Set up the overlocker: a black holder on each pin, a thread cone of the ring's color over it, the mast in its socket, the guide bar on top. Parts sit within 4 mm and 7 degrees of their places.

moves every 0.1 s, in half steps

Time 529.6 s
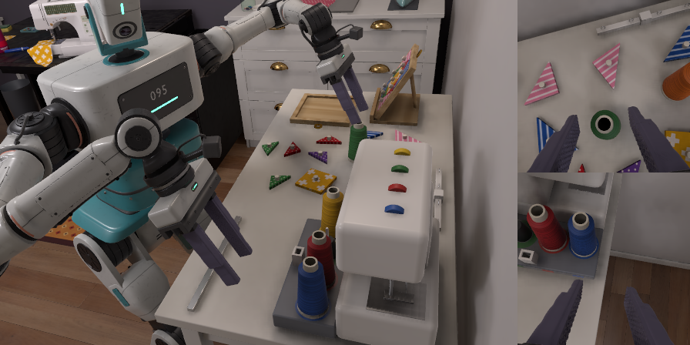C534 R476634379542590488472500404053e386605367 L551643514537591482457500410062e504593597

R414496479502496501500
R424498482500496503500
R445500487
R466500493
R485500497
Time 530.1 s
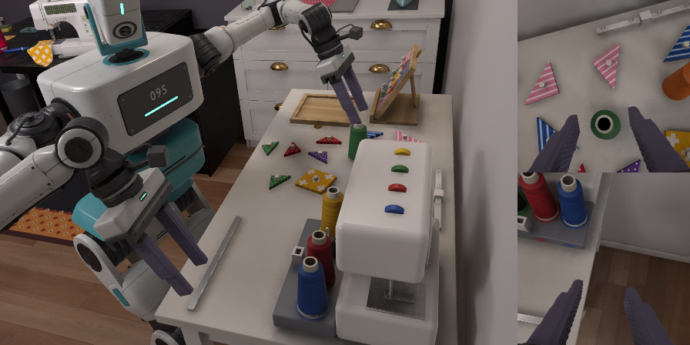C534 R461634375541590489474500403053e367605367 L551643514537591482457500410062e504593597

R496500499
hold
hold
L502512501
L503526502
L502542501
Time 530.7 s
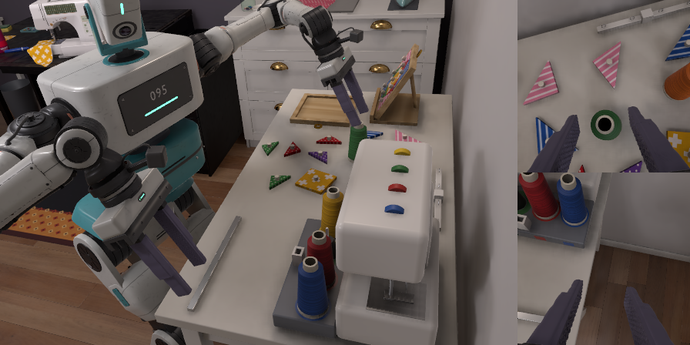C534 R460634375541590489474500403053e366604368 L552646514537591482457500410062e504594597

L500550500
L500544500
L500532500
L500524500
L500518500
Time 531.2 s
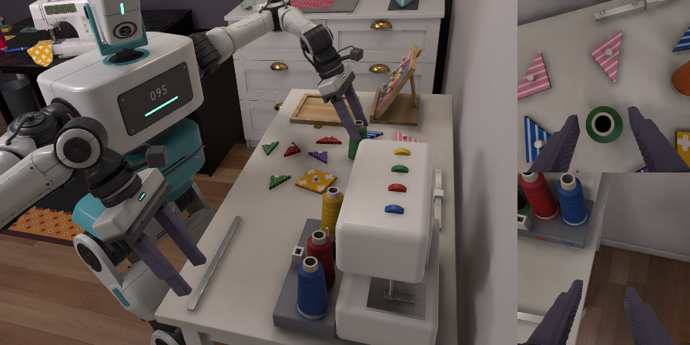C534 R461634375541590489474500403053e367604368 L552657514537591482457500410062e504596598

L499510502
hold
hold
L501498498500500500476
hold
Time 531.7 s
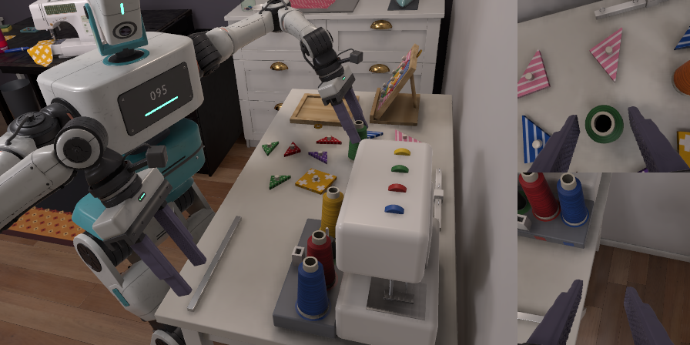C534 R461634375541590489474500403053e367604368 L552658514537591482457500410062e504597598

L500500500
hold
hold
hold
L500498500
L498484496
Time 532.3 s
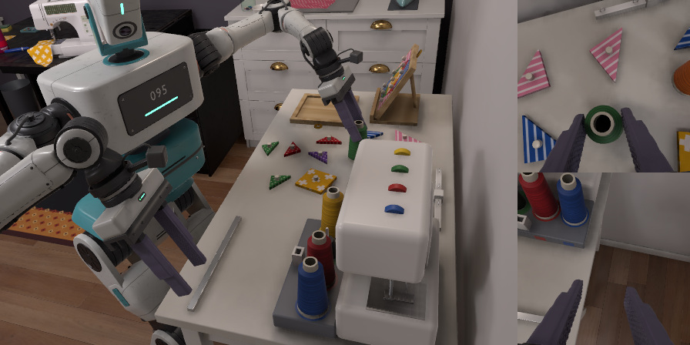C534 R461634375541590489474500403053e367604368 L552658514537591482457500410045e504597598

L494466488500500500490
L480452466
L469444441
L462442426
L460440419
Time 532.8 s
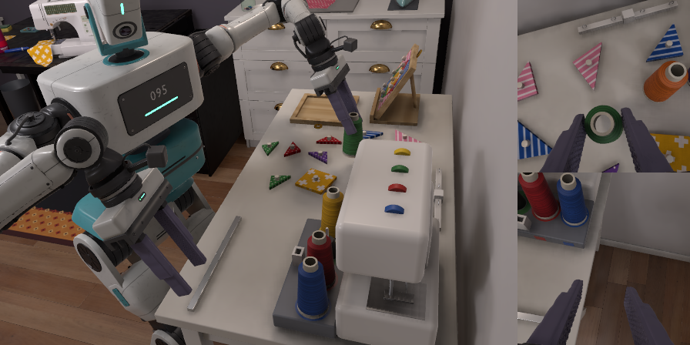C534 R461634375541591489474500403053e367604368 L545645502537591482457500410045e510586588

L460440419
L461442417
L461444415
L462444413
L464448410
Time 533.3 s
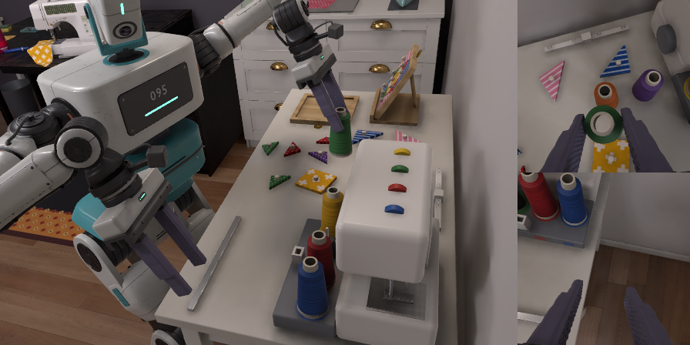C534 R461634375541591489474500403053e367604368 L534629479537591483457500410045e516569565

L466454407e496446406
L468460405
L470462402
L471470400
L473474397
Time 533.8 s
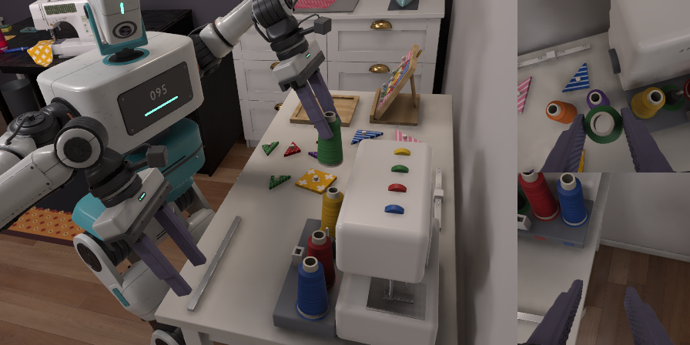C534 R461634375541591489474500403053e367604368 L525618452537591483457500410045e514557537

L476478396
L477484395
L480496394e464500400
L483512397e462510403
L492536415
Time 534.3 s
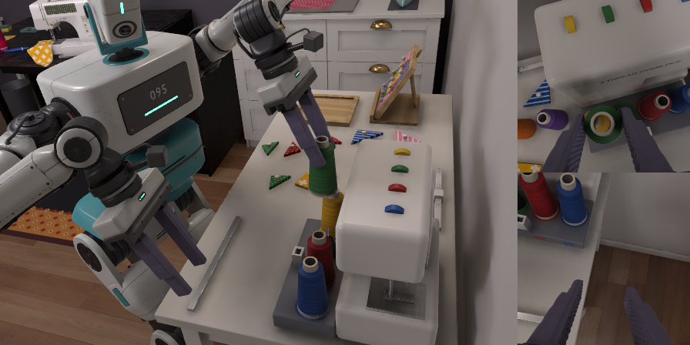C534 R461634375541590489474500403053e366604368 L519616423537591483457500410045e504557509

L502558440
L508554469
L507540493
L505520504
L503506502
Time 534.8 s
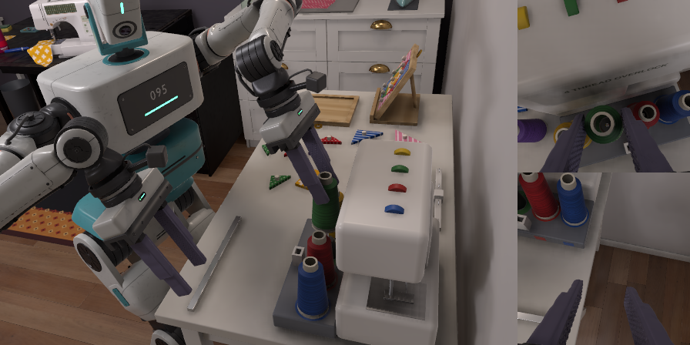C534 R461634375541590489474500403053e366604368 L519627415537591482457500410045e504563501

hold
hold
L499516502
L499534502
L500546503
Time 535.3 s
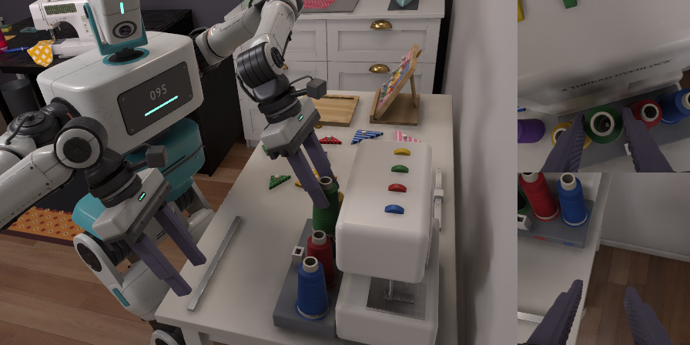C534 R461634375541590489474500403053e366604368 L519631415537591482457500410045e505565501

L500550500
L500552500
L500550500
L502540501
L499528502
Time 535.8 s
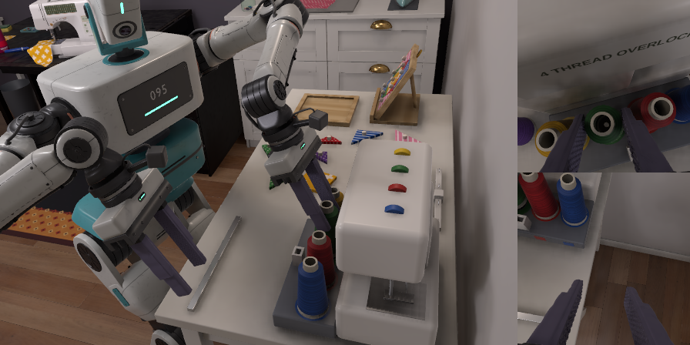C534 R461634375541590489474500403053e366604368 L519645415537591482457500410045e507570500

L499520502
L500516500500500500510
L500508500500500500508
hold
hold
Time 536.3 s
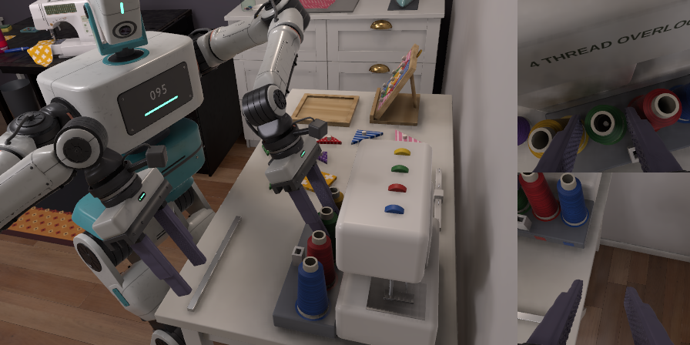C534 R461634375541590489474500403053e366604368 L519648415537591482457500410055e507571499

hold
hold
hold
hold
R500504507503504502479 L501482498
R500508517508510506500 L500462500
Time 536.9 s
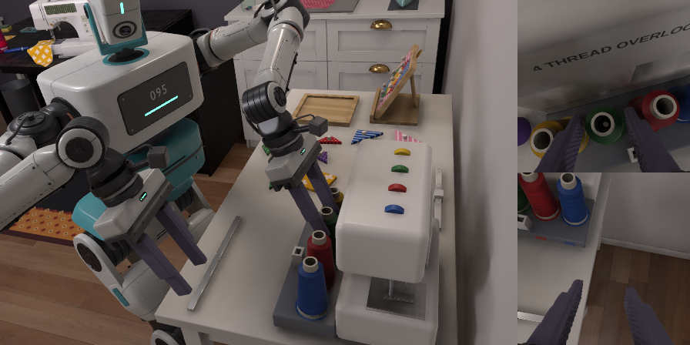C534 R460634376540591489473501404053e367604367 L519647415537591482457500410053e507571499

R498514526513520507500 L500438500
R498518533516526509500 L503428507
R498522540517528510500 L507442537500504500500
R500522544519530511500 L514464569500510500500
R500522544519530511500 L518486592500512500500e534476596
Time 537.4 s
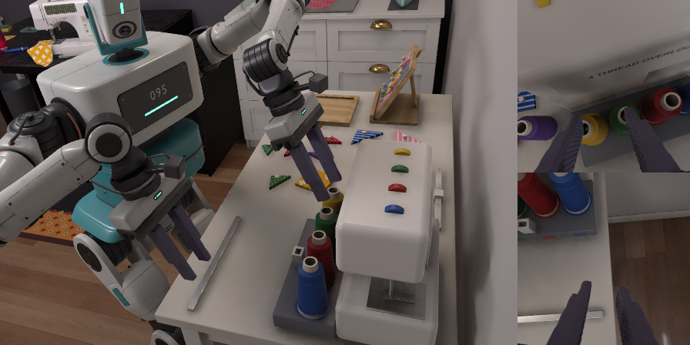C534 R460640387529596496448512416032e375605367 L521631425537591480453499412053e510563510

R500520542520530510500 L519500600500512500500
R498522543520530510500 L518506602503512500500
R500522544519530511500 L519506603503512500500
R500520544519530511500 L519508603500512500500
R498520543519530511500 L519508600500512500500
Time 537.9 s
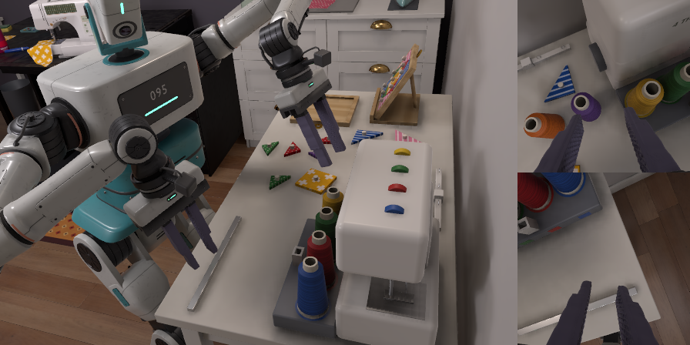C534 R460645399520598507424520438032e382608367 L527633454535590475442499418053e518563541

R498520543519530511500 L518506595502512501500e503520606
R500520542519530511500 L517506586503510500500
R501520543520530510500 L511504563503508500500
R501520543520530510500 L508502540502504501500
R501522540519530511500 L504500518502502501500
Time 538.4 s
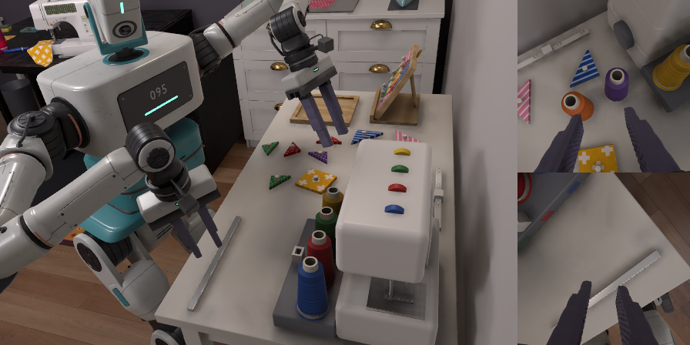C534 R460651411514597520408520466032e387611367 L530634471532591473436500423053e517570564

R502522541519530511500
R501522540519530511500
R501522540520530510500
R501522540520530510500
R502522538519530511500
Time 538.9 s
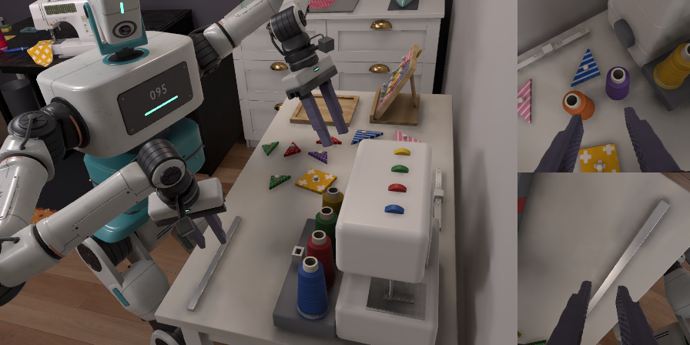C534 R461657422512593534401513498032e388616368 L530634471532591473436500423053e517570564

R503522537519530511500
R503522534520530510500
R501524530519528508500
R501524526516526509500
R501520516513520507500
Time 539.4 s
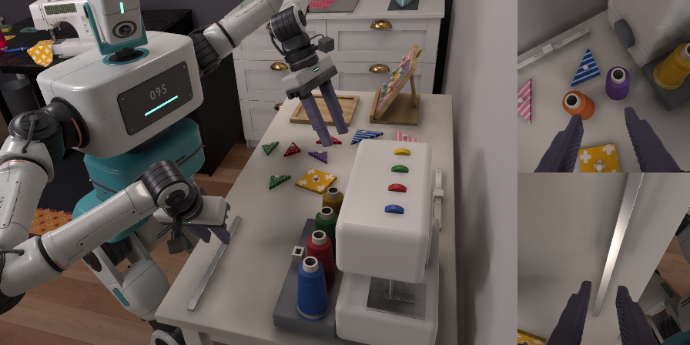C534 R461664430514588546403502526032e385621369 L530634471532591473436500423053e517570564

R501514506508512503500
R502506501503506502500
hold
hold
hold
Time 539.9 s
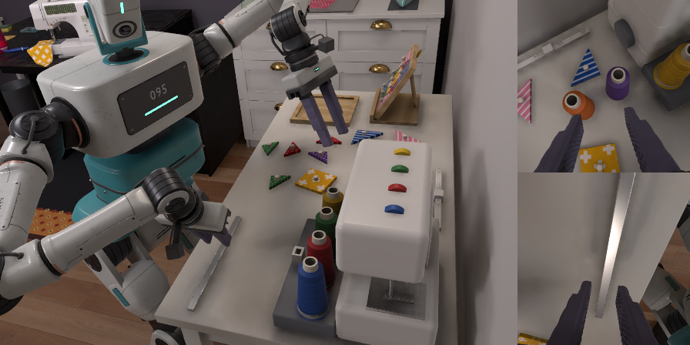C534 R461665431515587548405500530032e384622369 L530634471532591473436500423053e517570564

R497512500
R496526502e488504499
R496532502e490504500
R499532502500502500500
R500526500
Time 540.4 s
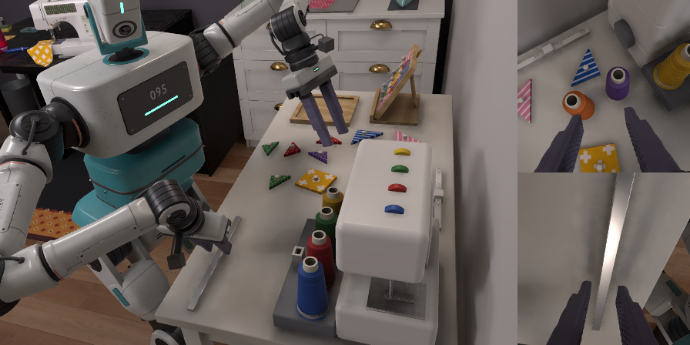C534 R461672431515587548405499530032e382623369 L530634471532591473436500423053e517570564

R500520500
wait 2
R501500498
R501500498500500500468
R500500500
hold
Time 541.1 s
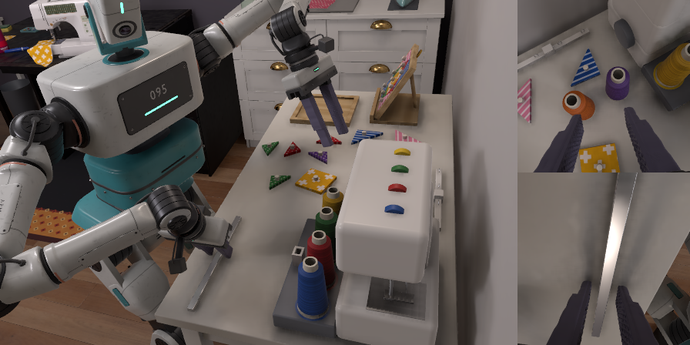C534 R461674431515587548405500530032e382624370 L530634471532591473436500423053e517570564

hold
hold
hold
hold
hold
R500482500
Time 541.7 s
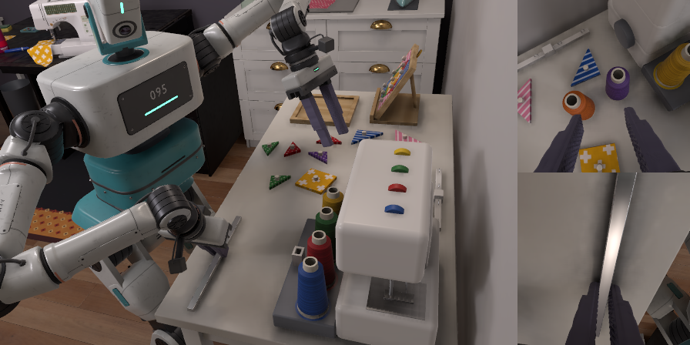C534 R461674431515587548405499530013e382624370 L530634471532591473436500423053e517570564

R500460500
R500438500
R500422500
R500414500
R503416500498498499500
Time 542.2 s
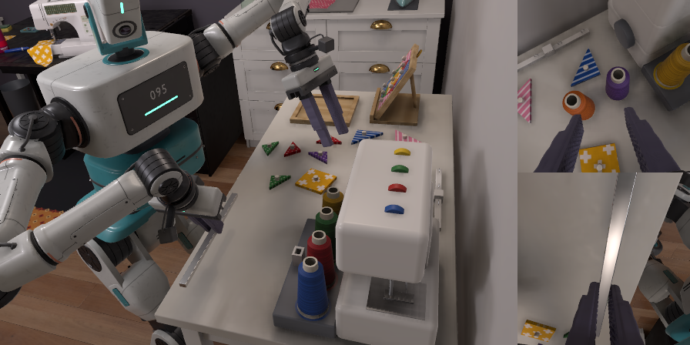C534 R461654431515587547405500531013e385618368 L530634471532591473436500423053e517570564

R511434498495494496500
R516454495489490495500
R519472491480484490500
R520484490475480487500
R520490490473480486500
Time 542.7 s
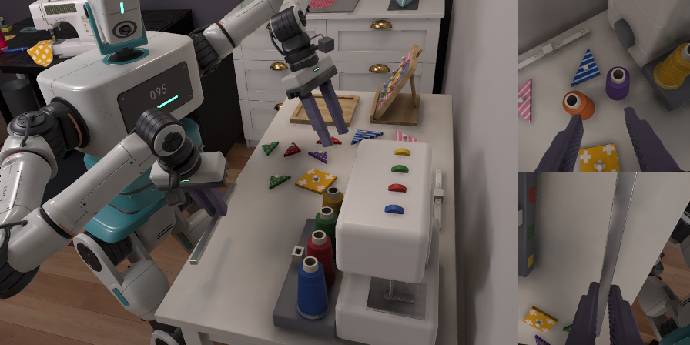C534 R465644429517592535402512516013e394611368 L530634471532591473436500423053e517570564

R521490491473480486500
R524490490473480486500
R525492489473478486500
R525492489473478486500
R525490489473480486500
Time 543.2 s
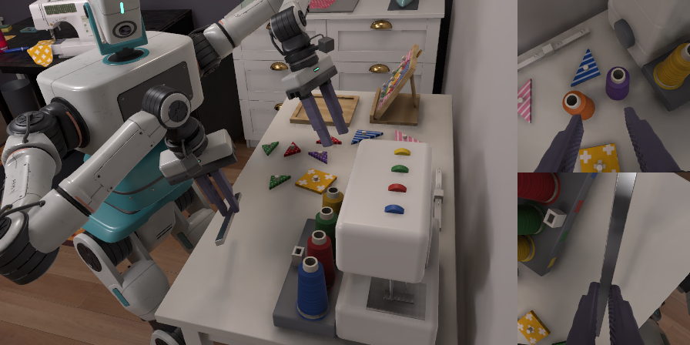C534 R472642426525596514404526491013e403606370 L530634471532591473436500423053e517570564

R525490489475480487500
R527490490475480487500
R527490490473480486500
R526490492473478486500
R527488490473478486500
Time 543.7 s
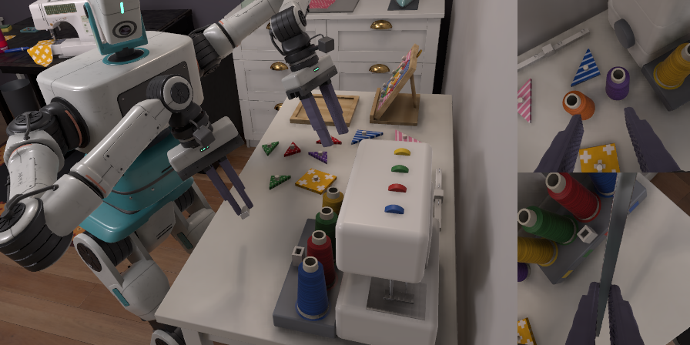C534 R480639423536593496412533464013e408602372 L530634471532591473436500423053e517570564

R527488490473480486500
R527488490473480486500
R527486490473480486500
R526488492473478486500
R527488493473478486500
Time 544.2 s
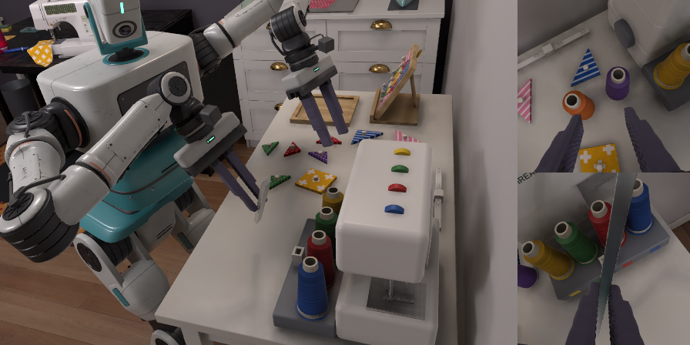C534 R487636420551584482427531439013e411599373 L530634471532591473436500423053e517570564

R527486493475480487500
R527486493475480487500
R527486493473478486500
R527486493473478486500
R527486493473480486500e494488498
